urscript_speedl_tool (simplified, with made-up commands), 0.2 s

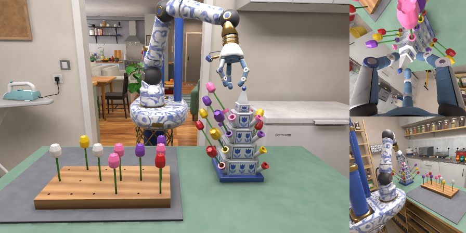R 216 112 821, 3 93 -37, 89 15 44, 42, tips 0 -29 147, 25 15 147, -25 15 147. Base. Camera 452, 0 28 96, 100 -1 0

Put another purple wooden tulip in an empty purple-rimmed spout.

speedl(in_tool([-0.020, -0.229, -0.002, -0.50, 0.22, 0.23]), a=5)
rq_move(180)
set_thumb([0.000, 0.000, 0.000])
set_index([0.000, 0.000, 0.000])
set_middle([0.000, 0.000, 0.000])
set_base([0.000, 0.000, 0.00])
